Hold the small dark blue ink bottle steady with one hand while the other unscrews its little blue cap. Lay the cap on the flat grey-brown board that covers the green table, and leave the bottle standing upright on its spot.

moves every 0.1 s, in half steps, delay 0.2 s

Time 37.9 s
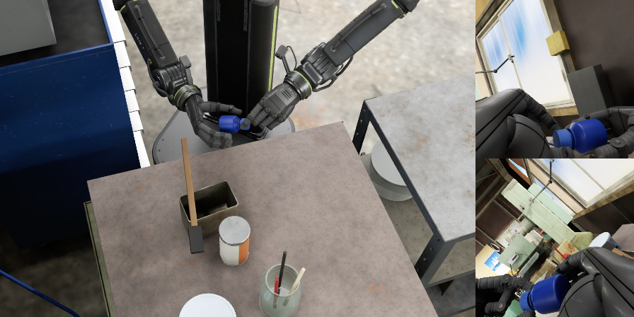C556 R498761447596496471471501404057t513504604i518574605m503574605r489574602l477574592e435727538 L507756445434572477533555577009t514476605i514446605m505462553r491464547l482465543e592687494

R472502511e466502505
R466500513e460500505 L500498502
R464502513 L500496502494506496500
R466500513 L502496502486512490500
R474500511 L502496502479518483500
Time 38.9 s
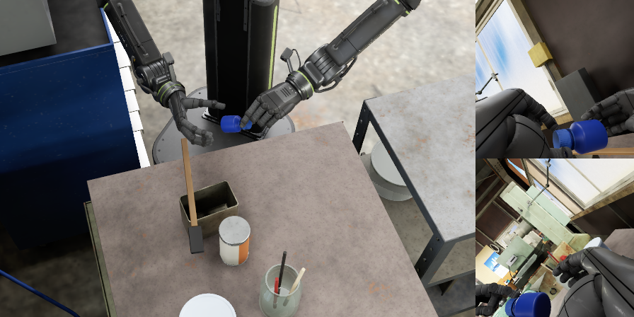C556 R489761450596496471471501404070t513498604i518581605m503581605r489581603l477581589e425728541 L507755445441576474551561561009t513476604i514446605m505462553r491464547l482465543e592685494

L502496502473524477500
L504496504473524477500
L504496504473524477500
L502494504473526477500
L502494502473526475500
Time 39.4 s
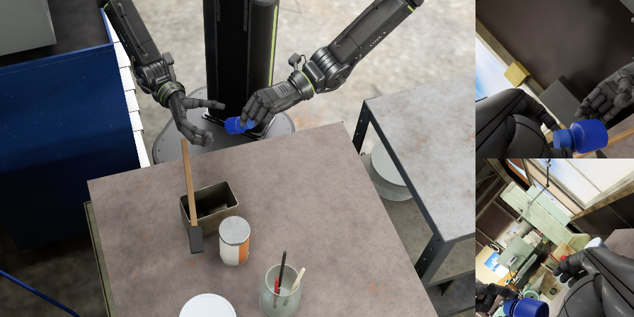C556 R489761450596496471471501404070t513498604i518581605m503581605r489581603l477581589e425728541 L508755444449580468571560537009t513476604i514446605m505462553r491464547l482465543e593683493

L502496502473526475500
L504496502473526475500
L504496504473526477500
L502496504473524477500
L502496504473524477500
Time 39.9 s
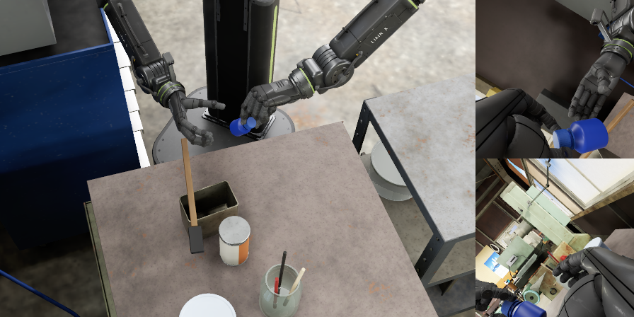C556 R489761450596495471471501404070t513498604i518581605m503581605r489581603l477581589e425728541 L509754444457581460586550511009t513476604i514446605m505462553r491464547l482465543e593680493

L502496504473526477500
L504496506473526475500
L504496504471526475500
L504496504471524477500
L504496504473524477500
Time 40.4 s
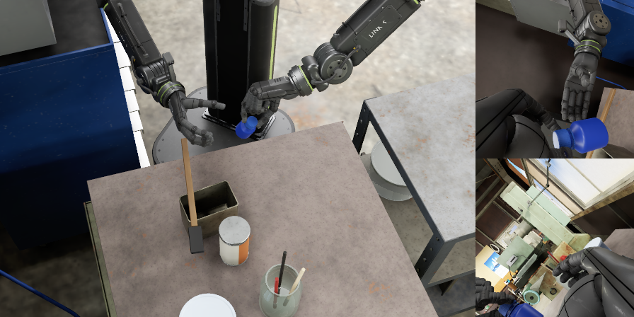C556 R489761450596495471471501404070t513498604i518581605m503581605r489581603l477581589e425728541 L510754444462579452592536487009t513476604i514446605m505462553r491464547l482465543e593678492

L504498506475524477500
L504498506475524477500
L504498506477522479500
L504500506481518483500
L502500506484514487500
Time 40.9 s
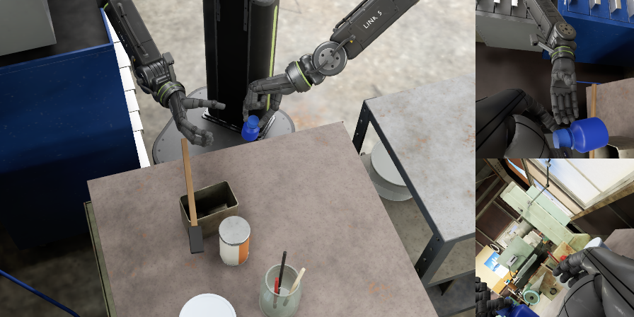C556 R489761450596495471471501404070t513498604i518581605m503581605r489581603l477581589e425728541 L510753444467574442592513463009t513476604i514446605m505462553r491464547l482465543e593675492

L502500504490508492500
hold
hold
hold
hold
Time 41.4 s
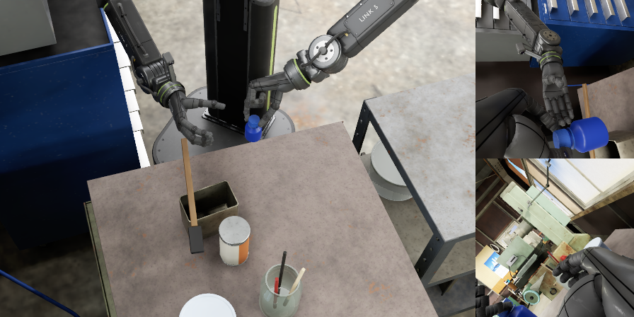C556 R489761450596495471471501404070t513498604i518581605m503581605r489581603l477581589e425728541 L511753445468571438590502456009t513476604i514446605m505462553r491464547l482465543e593674491

hold
Rt504502501i500503499
Rt525516500i501509498m500508500r500503499l500501500
Rt545539490i502525489m500522497r499515497l498504498
Rt545560474i504534480m500534491r498524493l495511494
Rt519569462i503526483m501538482r497531486l492517488
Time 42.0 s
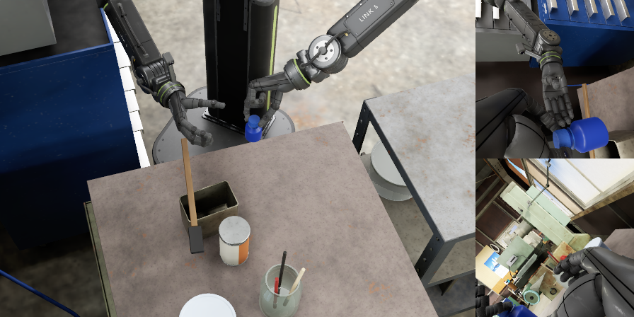C556 R489761450596496471471501404069t519501605i518584605m503582606r489581602l477581589e425728541 L511753445468572438590502456009t513476604i514446605m505462553r491464547l482465543e593674491

Rt491557465i502514489m501522488r497523486l491519484
Ri501506494m501511491l494514486
Rt487513493i501501499
Rt496502499i499487508m500493504r500499501
Rt502498502i498466511m500473511r501484509l500495504
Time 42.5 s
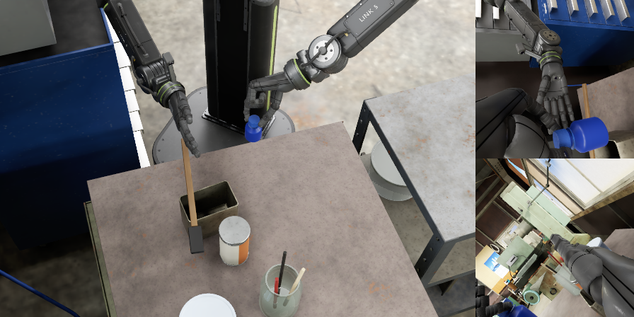C556 R489761450596496471471501404024t551585563i522618584m504624590r486617587l467601574e425728541 L511753445468572438590502456009t513476604i514446605m505462553r491464547l482465543e593674491

Rt501497503i498457505m500455508r502464509l503477510
Rt503496503i498465496m500456499r503455501l505462506
Ri499482494m500473495r502465494l505463497
Rt504497501m500490496
Ri500497498m500496497
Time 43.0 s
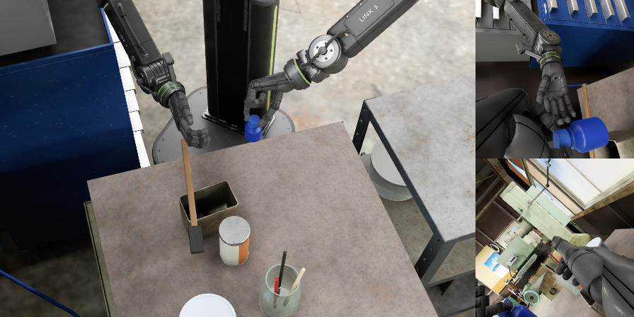C556 R489761450596496471471501404000t551583566i519572591m504577597r488576594l471572584e425728541 L511753445468572438590502456009t513476604i514446605m505462553r491464547l482465543e593674491

Rm500498498r500499499l501498498
Rt503497502i500500501 Lt501484495
Rt510481512i499505509m500492497r500496499l500498499
Rt505455528i496513515m500478488r501485495l501493498
Rt482432535i494515513m501470477r502473483l505481490
